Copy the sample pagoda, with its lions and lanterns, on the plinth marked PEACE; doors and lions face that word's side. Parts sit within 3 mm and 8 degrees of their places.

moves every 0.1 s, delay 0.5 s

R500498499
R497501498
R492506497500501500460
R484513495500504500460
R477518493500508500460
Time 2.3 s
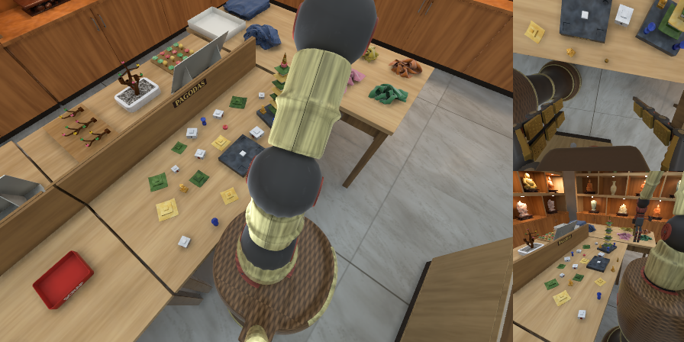C560 R547690398500600501542499591132e522545330

R469524491500513500500
R464529490500519500460
R460533490500523500460
R457536488500525500460
R456536488501526501460
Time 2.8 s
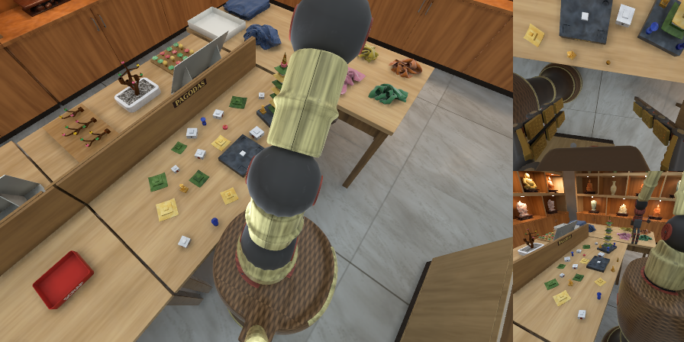C560 R541696396501600500548499588126e520547332

R457535488501526501460
R462533489500523501464
R467530490500520501500
R474526493501516501500
R479523494501511501500
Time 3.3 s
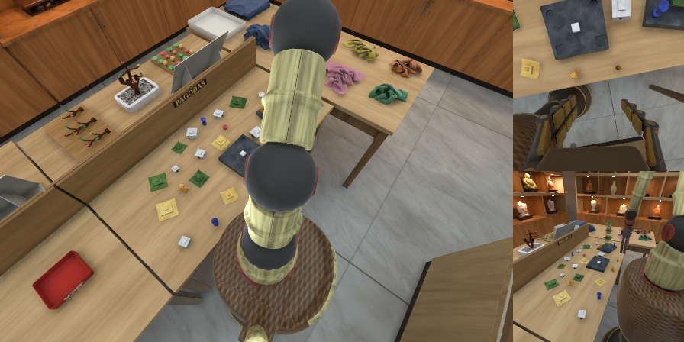C561 R520714391501600500579499561082e512554340

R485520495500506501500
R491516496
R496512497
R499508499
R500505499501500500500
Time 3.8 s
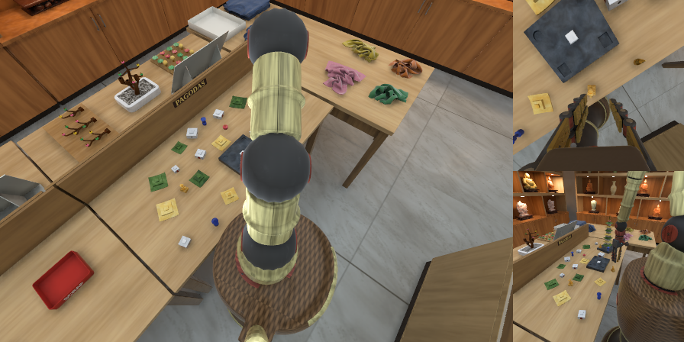C561 R504730387501600500595499532046e503564349

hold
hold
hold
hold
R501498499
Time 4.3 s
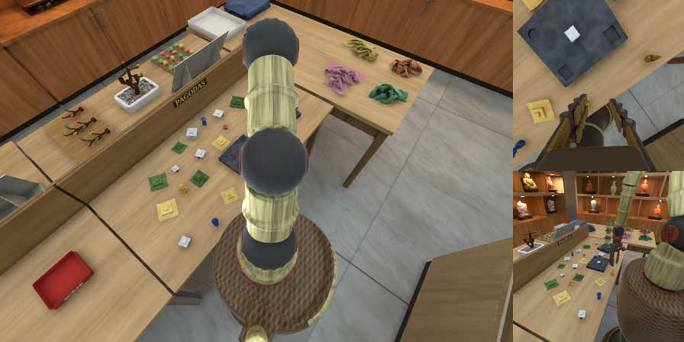C561 R501737387500600500595500530046e501569353

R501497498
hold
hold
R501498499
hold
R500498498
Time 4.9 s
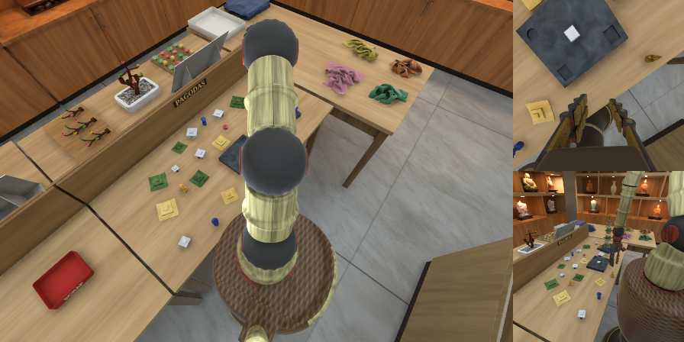C561 R501737386500600500595500530046e502569352

R496498491
R491499483500502500500
R484499473500504500500
R480499466500505500500
R482502468500504500500
R486509475500503501500
R493520486500502501500
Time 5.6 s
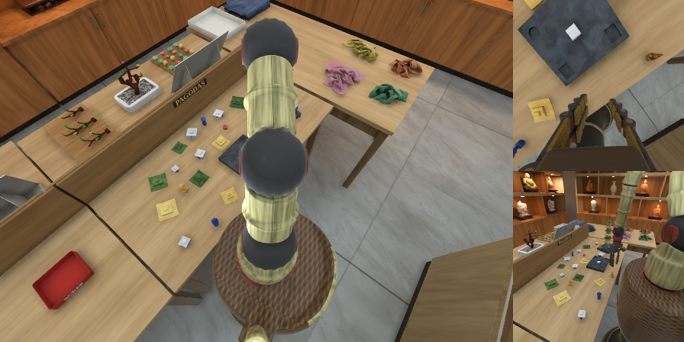C561 R499736383500600500596500529046e500568351

R498527495
R500527499
R500521499500500500486
R501514498
R501509497
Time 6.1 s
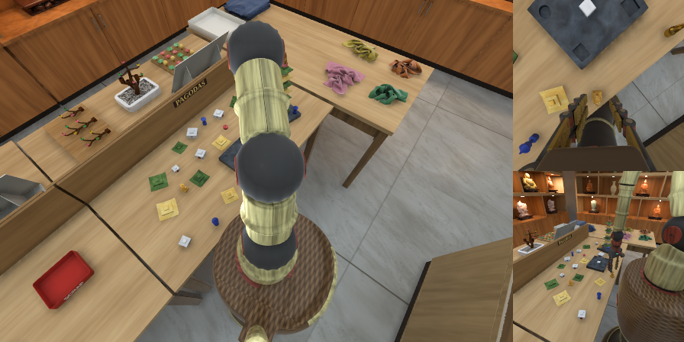C560 R492741371500600500597500523046e494570351

R500504499
hold
hold
R501498499500500500483
hold
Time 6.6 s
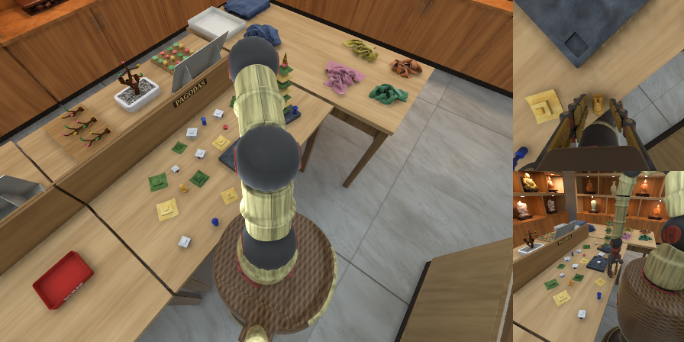C561 R492752370500600500597500522046e493579356

hold
hold
hold
hold
R500491499
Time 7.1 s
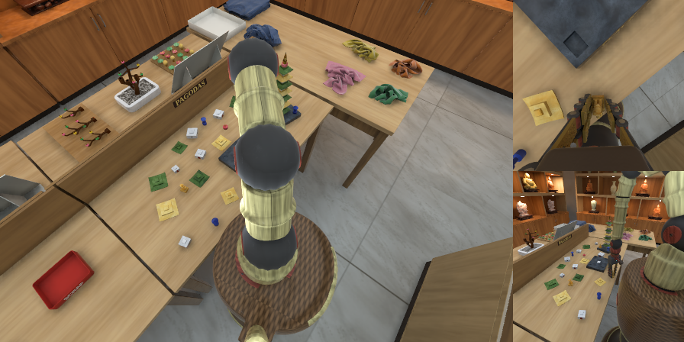C561 R492752370500600500597500522026e493580357

R500483500500501500500
R501475506500506500500
R503472512500513500500
R504474516500522500500
R504479519500530500500
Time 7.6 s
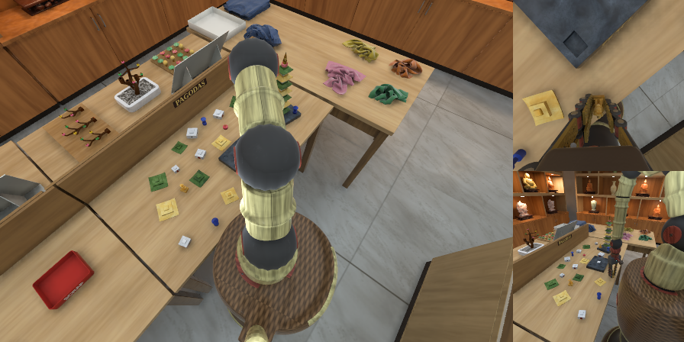C561 R491752370500600500597500522025e493579356

R504484521500534500500
R504487523500534500500
R504490522500534500500
R504491523501535499500
R504493523500535499500
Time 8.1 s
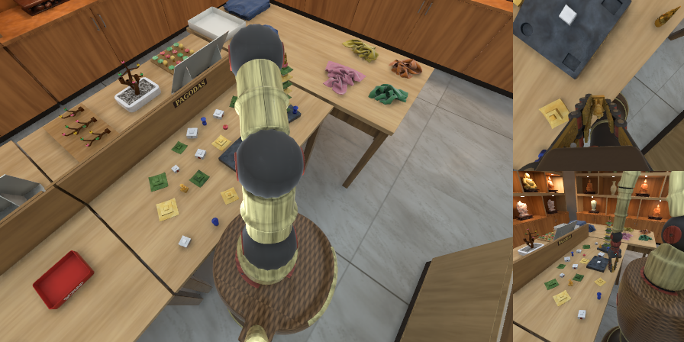C560 R493740377500600500600500492025e495569351

R504494524501535500500
R504496524500535500500
R505497524501535500500
R505498524501535499500
R504498523501535500500
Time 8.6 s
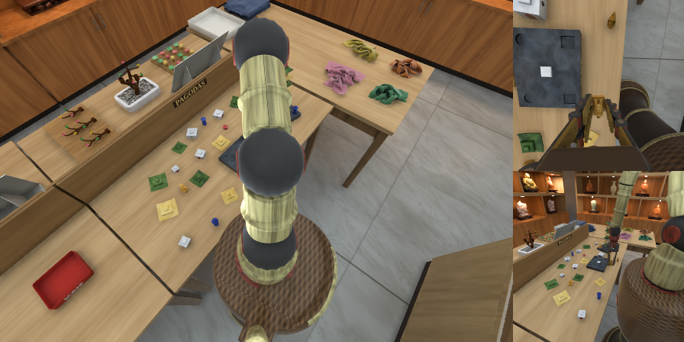C561 R494735389500600500576500435025e497568352

R504499524500535500500
R504499525500535500500
R505500524501535500500
R505501524501534499500
R504501523501532499500
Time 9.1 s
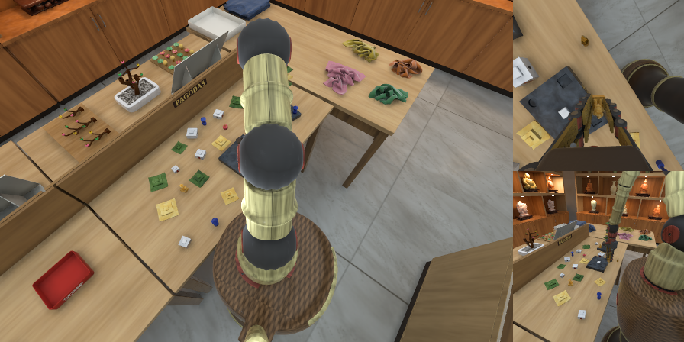C561 R496734402500600500522500402025e499571356

R504503522500528500500
R504505521501522500500
R504508520501515500500
R503510514501508500500
R502511508501503500500
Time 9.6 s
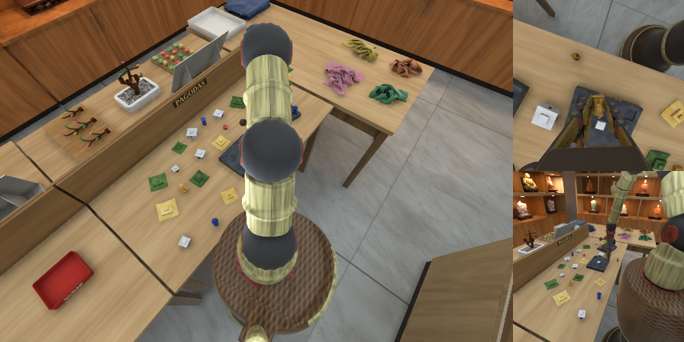C561 R498736415500600500461500408025e500576362

R501509502501501500500
R500506499
R500502499
hold
hold
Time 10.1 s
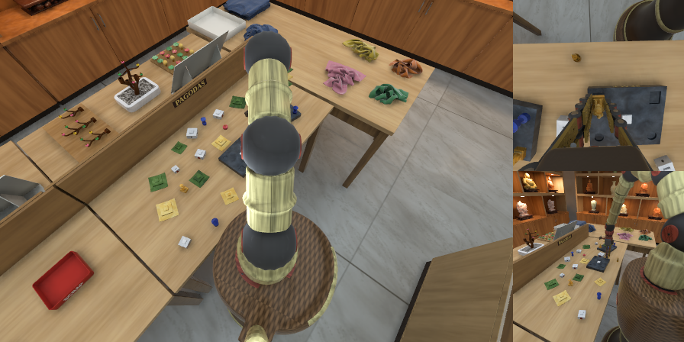C561 R500741424500600500440500420025e501583367

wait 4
R499501497
R498504496499501500500
R498506497
R500506499
R501505499
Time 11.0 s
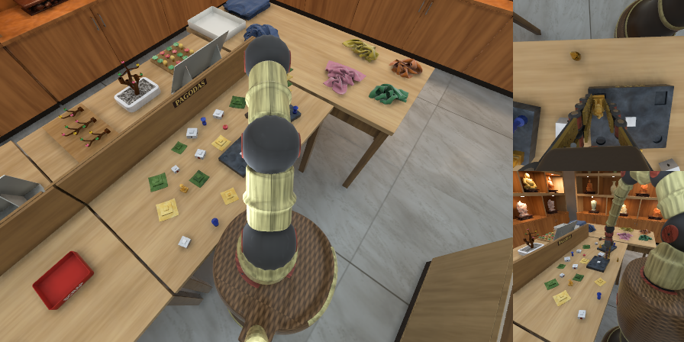C561 R500743425500600501439500420025e501585368

R501503498
hold
hold
R500498499
hold
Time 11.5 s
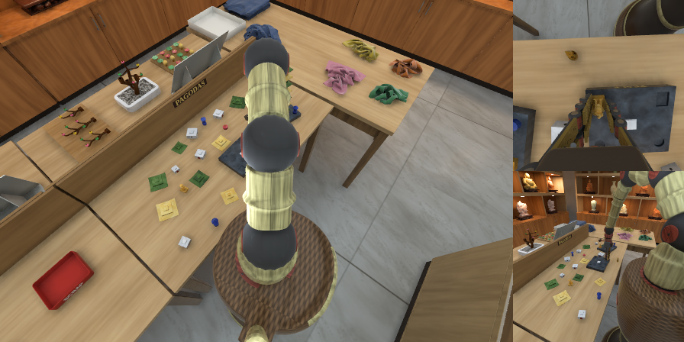C561 R499747424500600499439499421025e501588369

hold
hold
hold
hold
hold
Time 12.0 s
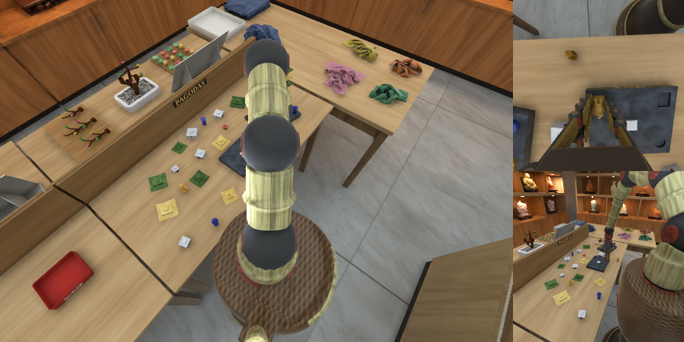C561 R499747424500600499439500421025e501588369

hold
R500498499500500500515
hold
hold
hold
R501498498
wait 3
R500491499
R500483499
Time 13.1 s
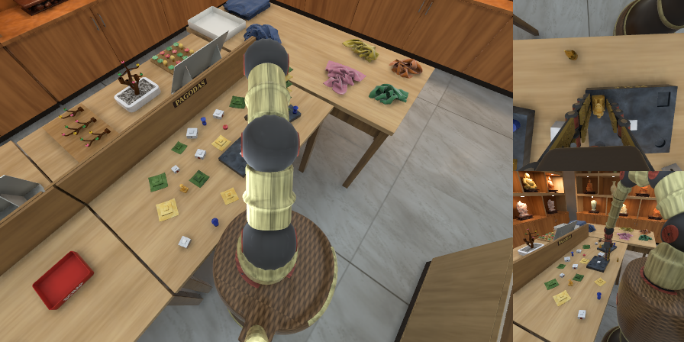C561 R499747424500600499439500421040e501588369

R500471499
R499466497
R492467494
R483474488500499500505
R469483481500498500500
R458489474500497500500
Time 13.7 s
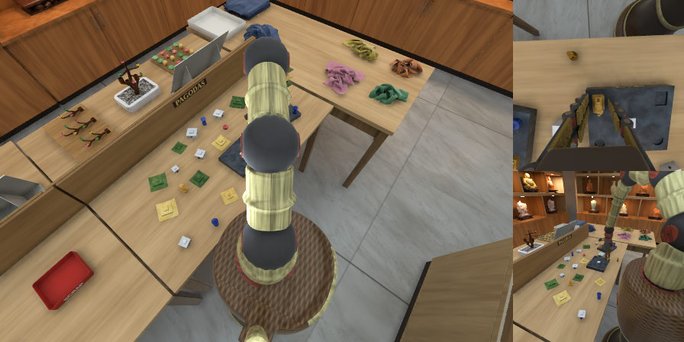C561 R499743424500600500439500421040e501583367

R450495468499496500500
R447497466499495500500
R446499466500495501500
R446499466500494501500
R447499465499494501500
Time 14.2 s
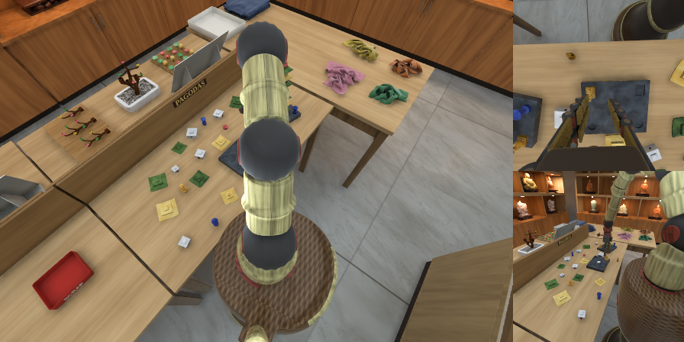C561 R489730418500600500440500420041e493573359

R446499466500494501500
R445499466500494501500
R445499466500494501500
R446500465499494501500
R446500466499494501500
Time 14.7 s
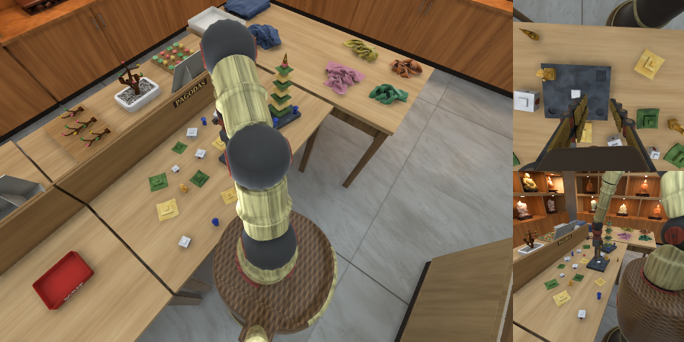C561 R462729401501600500448501415045e476569351

R447500467499495501500
R450501469500496501500
R458504473500497501500
R467506479
R478509486499499501500
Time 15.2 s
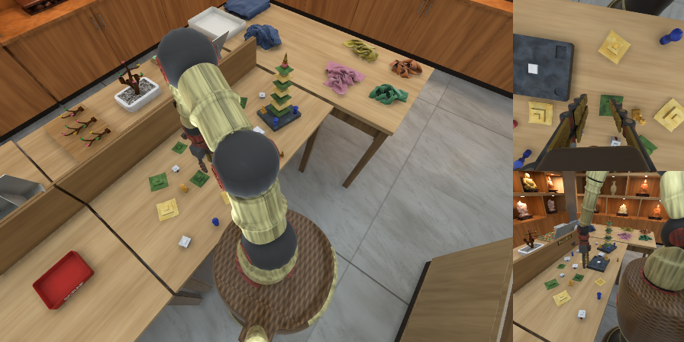C561 R433730384501600500458501409045e459568341

R487510492
R494510496
R498508498
R501504499
hold
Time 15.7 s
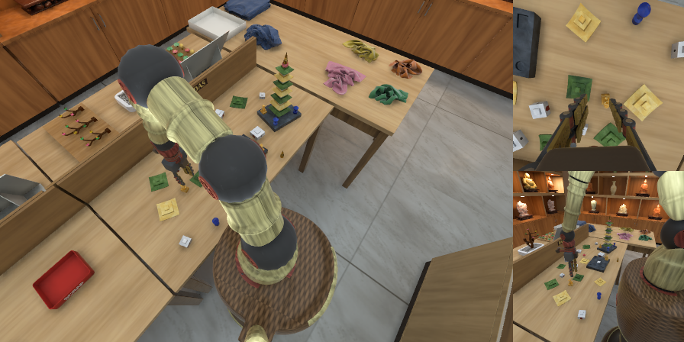C560 R411732370501600501463501407045e447572334

hold
hold
R498505500
R496513501500501500500
R497521501
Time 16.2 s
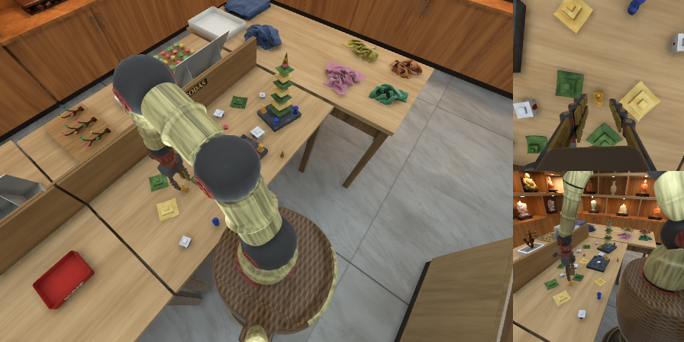C560 R409737369500600500463500407045e444575335

R498524500
R500523499
R501519499501500501486
R501513499
R501509499
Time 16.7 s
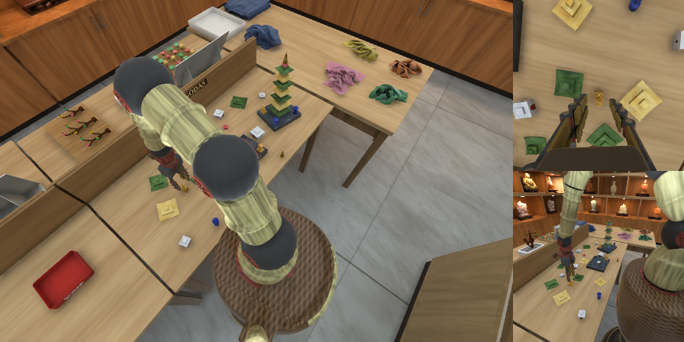C560 R407741369500600500462500407045e442579337

hold
hold
hold
R501499499500500500485
hold
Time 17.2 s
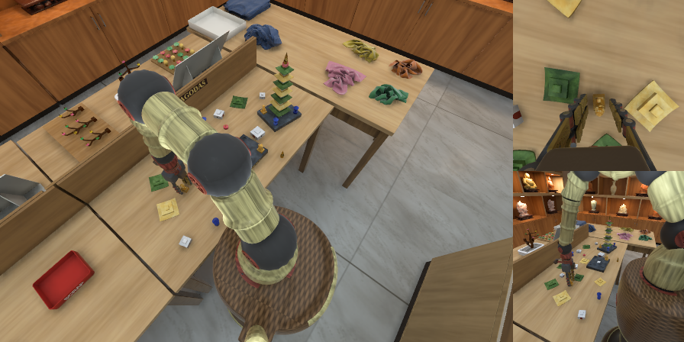C560 R407752369500600500462500407044e439587339

hold
hold
hold
hold
hold
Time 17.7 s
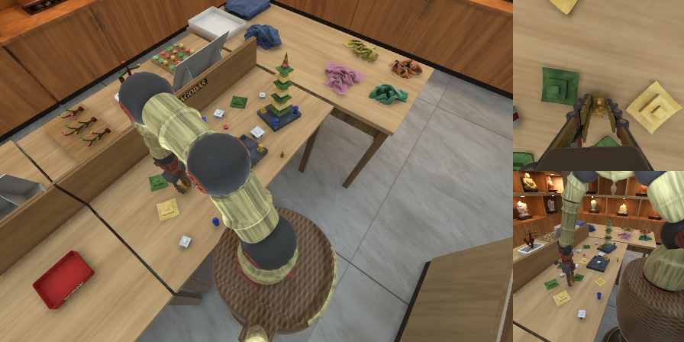C560 R407753369500600500462500407026e439588340

hold
R501490499
R503481500500499500500
R510473503500494500500
R519472506500487500500
R525475509500477500500
R528480509500469500500
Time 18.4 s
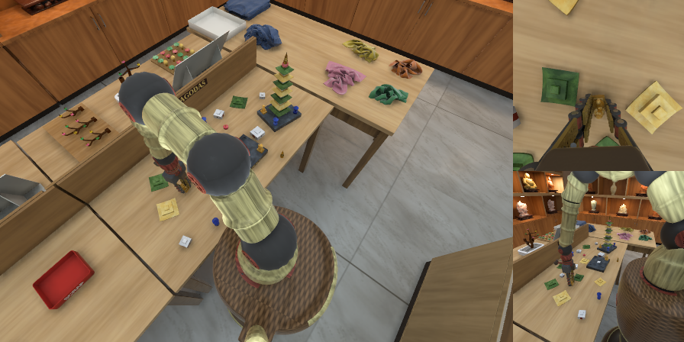C560 R407752369500600500462500407025e439587339

R528486509499465500500
R527489509499464499500
R527492509500463499500
R528493509500463500500
R529494509500463500500
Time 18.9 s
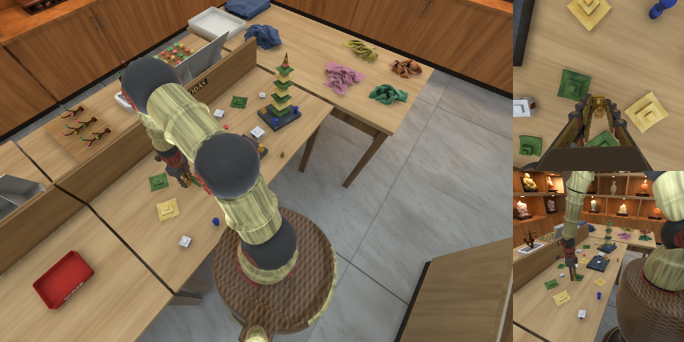C560 R415740372499600500486500401025e448576339

R529495509500462500500
R528496508500462500500
R528497509500463500500
R528498509501463500500
R528498509501463500500
